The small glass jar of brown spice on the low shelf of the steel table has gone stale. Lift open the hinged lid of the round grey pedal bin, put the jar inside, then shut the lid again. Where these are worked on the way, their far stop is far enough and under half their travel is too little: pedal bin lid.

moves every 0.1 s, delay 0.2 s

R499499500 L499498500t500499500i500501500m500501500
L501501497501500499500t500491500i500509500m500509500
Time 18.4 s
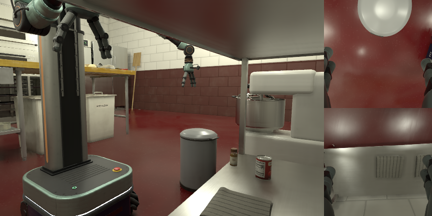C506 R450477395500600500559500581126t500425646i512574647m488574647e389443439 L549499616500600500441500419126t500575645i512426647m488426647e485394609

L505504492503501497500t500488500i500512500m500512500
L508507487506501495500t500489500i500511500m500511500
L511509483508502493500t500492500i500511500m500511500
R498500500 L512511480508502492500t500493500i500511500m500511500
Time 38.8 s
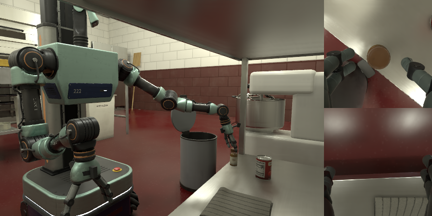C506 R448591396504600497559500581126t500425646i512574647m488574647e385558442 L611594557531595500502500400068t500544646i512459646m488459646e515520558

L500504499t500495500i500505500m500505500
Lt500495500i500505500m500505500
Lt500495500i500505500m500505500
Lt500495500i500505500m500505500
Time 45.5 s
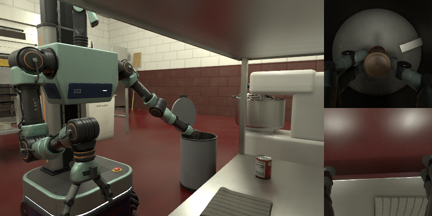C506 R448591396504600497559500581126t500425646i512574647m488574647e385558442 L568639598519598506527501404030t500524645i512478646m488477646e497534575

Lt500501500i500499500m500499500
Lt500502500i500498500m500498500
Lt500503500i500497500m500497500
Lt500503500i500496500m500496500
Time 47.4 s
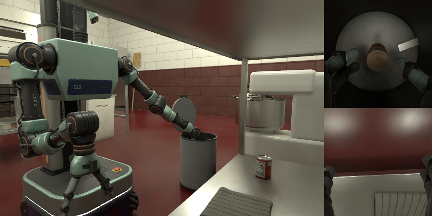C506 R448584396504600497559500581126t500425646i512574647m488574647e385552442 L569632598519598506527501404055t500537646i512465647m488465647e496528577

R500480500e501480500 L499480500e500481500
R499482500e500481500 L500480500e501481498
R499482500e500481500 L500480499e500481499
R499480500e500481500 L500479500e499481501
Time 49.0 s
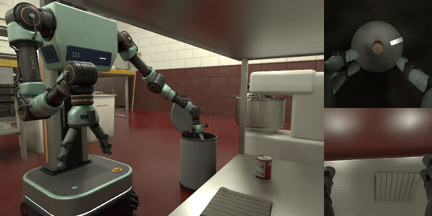C506 R448548396504600497559500581126t500425646i512574647m488574647e386518441 L569597598520598506527501404055t500537646i512465647m488465647e494494578

R499490500e499484501 L499489499e508483489
Re500491501 L499494500e505491492
Le501498498
hold
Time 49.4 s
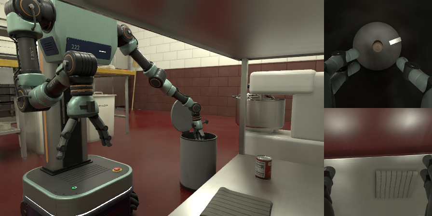C506 R448545396504600497559500581126t500425646i512574647m488574647e385512442 L568593598520598506527500404055t500537646i512465647m488465647e497488575

hold
R500498499
L500497500
R499499500 L501491503500500501500
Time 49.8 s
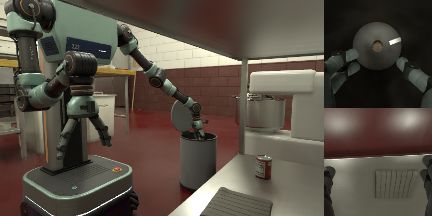C506 R448545396504600497559500581126t500425646i512574647m488574647e385512442 L569593598519598506527501404055t500537646i512465647m488465647e497488575

L503483507500500503500
L505472511500499506500
L507463513500499508500
L507455515500499509500
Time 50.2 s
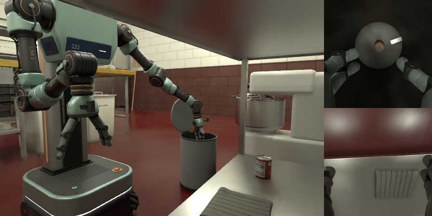C506 R448545396504600497559500581126t500425646i512574647m488574647e385512442 L570584601513599506527502404055t500537646i512465647m488465647e498485578

L506452515500499509500
L505448517500498509500
L503450516500498508500
L502450515500499507500
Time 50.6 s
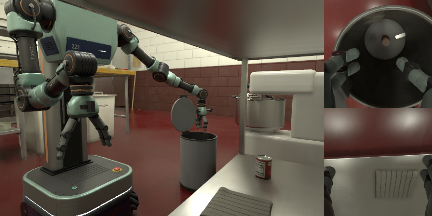C506 R448545396504600497559500581126t500425646i512574647m488574647e385512442 L573564609500600506529506404055t500537646i512465647m488465647e502476584

L500449514500499507500
L498449514500498507500
L497449515501498507500
L494451515501498507500
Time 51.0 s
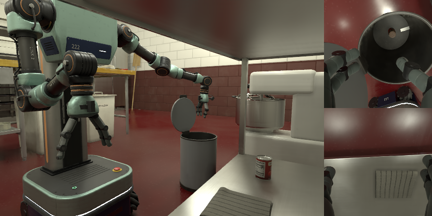C506 R448545396504600497559500581126t500425646i512574647m488574647e385512442 L573545614491599507530509405055t500537646i512465647m488465647e505466589

L491451516500498507500
L487451518500498507500
L483456519500497508500
L478460519500497509500
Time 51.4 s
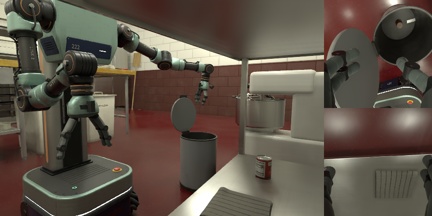C506 R448545396504600497559500581126t500425646i512574647m488574647e385512442 L569521623479597507532514406055t500537646i512465647m488465647e506457593

L473466519499497510500
L469476516497497510500
L468485511495497510500
L468495507495498510500
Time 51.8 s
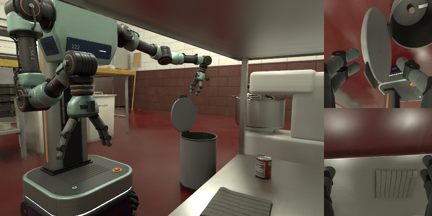C506 R448545396504600497559500581126t500425646i512574647m488574647e385512442 L559510630467594503534515407055t500537646i512465647m488465647e505450597

L472506500494499508500
L475514494492499507500
L479518491492499506500
L484517490493500504500
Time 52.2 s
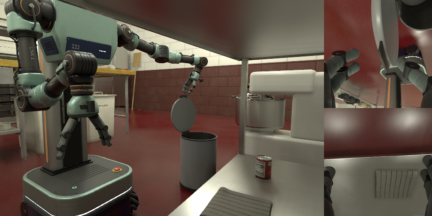C506 R448545396504600497559500581126t500425646i512574647m488574647e385512442 L547511630455589494534511407055t500537646i512465647m488465647e502449601

L489512492495500502500
L494505495
hold
hold
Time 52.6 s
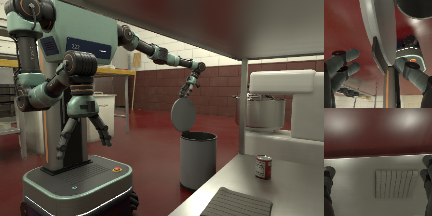C506 R448545396504600497559500581126t500425646i512574647m488574647e385512442 L542518627451586487534505406055t500537646i512465647m488465647e500451602

L499498500
L500498499
L504498494503500500500
L509498487506501500500
L514499479510501499500
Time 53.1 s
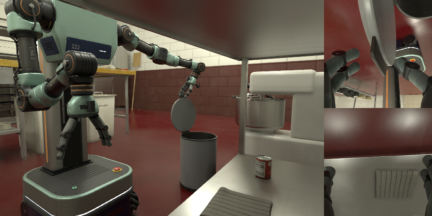C506 R448545396504600497559500581126t500425646i512574647m488574647e385512442 L543517626451586487534506406055t500537646i512465647m488465647e500451602

L519501472513501498500
L522503468515502496500
L523505467516504494500
L522507469516505493500
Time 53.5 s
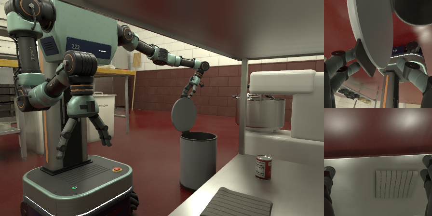C506 R448545396504600497559500581126t500425646i512574647m488574647e385512442 L552518615453588505533523408056t500537646i512464647m488465647e501455600

L521509471515505492500
L519510475515506491500
L517512477515507491500
L517513478514508491500
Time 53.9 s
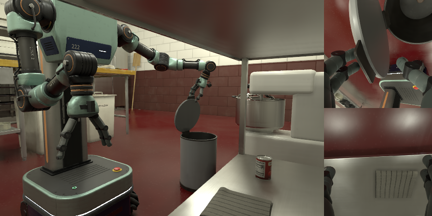C506 R448545396504600497559500581126t500425646i512574647m488574647e385512442 L561522603465589530529541413056t500537646i512464647m488465647e502465592

L517514480514508491500
L515515482514508491500
L514516483514509491500
L513516483514510492500
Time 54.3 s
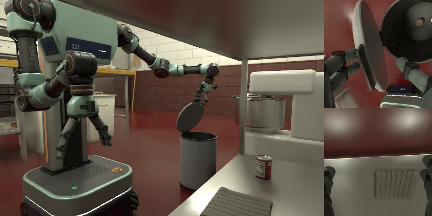C506 R448545396504600497559500581126t500425646i512574647m488574647e385512442 L569528596479585549526553419056t500537646i512464647m488465647e503477582

L512517483514510492500
L511518484514510492500
L510519485514510492500
L509520486513511493500
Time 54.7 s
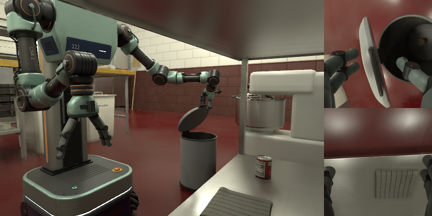C506 R448545396504600497559500581126t500425646i512574647m488574647e385512442 L575536589497574568522566429056t500537646i512464647m488464647e500487570

L508522486513512494500
L506522487513512495500
L506524486513514495500
L505525487512515495500
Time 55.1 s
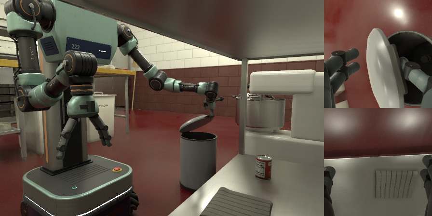C506 R448545396504600497559500581126t500425646i512574647m488574647e385512442 L580545583516558580518578439056t500537646i512464647m488465647e496495559

L503525488511515496500
L502527489510515497500
L502527490509516497500t500500499
L502526492508517499500
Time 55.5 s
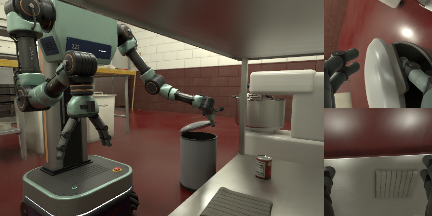C506 R448545396504600497559500581126t500425646i512574647m488574647e385512442 L583558576539541582510587452056t500537646i512464647m488465647e491499550

L501526494507517500500t500499499
L500524496505516501500t500499500
L500520497503514502500
L500515499502511502500
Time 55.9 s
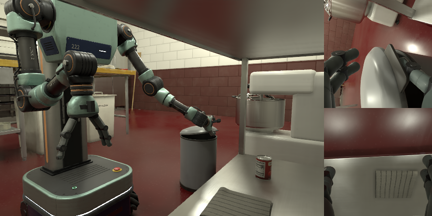C506 R448545396504600497559500581126t500425646i512574647m488574647e385512442 L584568573557532576501592460056t500537645i512464647m488465647e489501546

L500509500501508501500
L500505501501505501500
L500502501501503501500
L500501500500502501500
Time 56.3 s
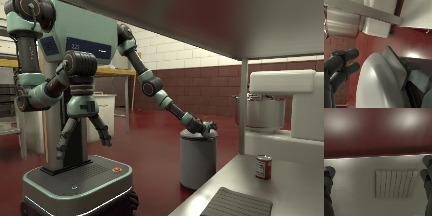C506 R448545396504600497559500581126t500425646i512574647m488574647e385512442 L585575573567532567492593464056t500537645i512464647m488465647e489501546

L499501500
L499501500500502500500
L500501500
L500501500500502501500t500499501
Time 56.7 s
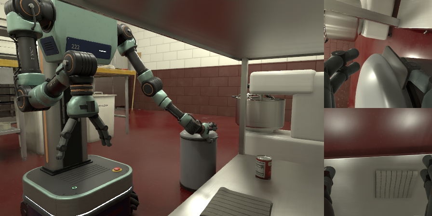C506 R448545396504600497559500581126t500425646i512574647m488574647e385512442 L585576572568532566490593464056t500537645i512464647m488465647e489501546

L500500499
L499501500500502500500
L499501500t500499500
L499502500500502501500
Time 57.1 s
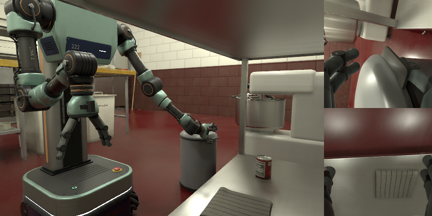C506 R448545396504600497559500581126t500425646i512574647m488574647e385512442 L585577572570533564489593465056t500537646i512464647m488465647e489501546

L500502500500502501500t500500499
L499504501500503501500
L499504500500504502500t500501500
L499502500
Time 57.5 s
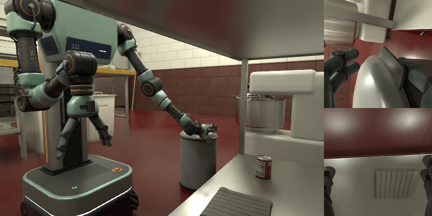C506 R448545396504600497559500581126t500425646i512574647m488574647e385512442 L585579572572534561486593465055t500536645i512464647m488465647e489501546

hold
hold
L496498494t500504500i500496500m500496500
L492497488t500512500i500488500m500487500
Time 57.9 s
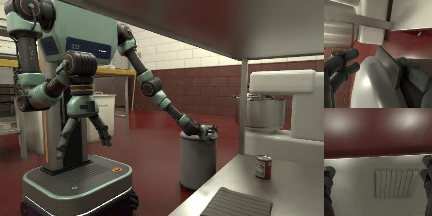C506 R448545396504600497559500581126t500425646i512574647m488574647e385512442 L585580572573535559484593466056t500537646i512464647m488465647e488502547

L489497485t500520500i500480500m500479500
L489496483t500523500i500477500m500476500
L493495480499501499500
L499494478498502498500m500491499
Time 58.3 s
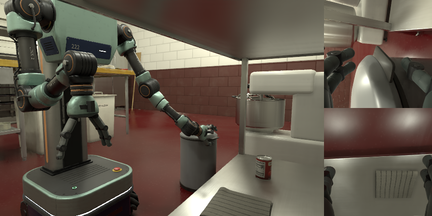C506 R448545396504600497559500581126t500425646i512574647m488574647e385512442 L582579567573535559484592465084t500551646i512450647m488450647e482505548

L505492474498503498500
L510490470497504498500
L513488469496504497500
L513489471496504497500
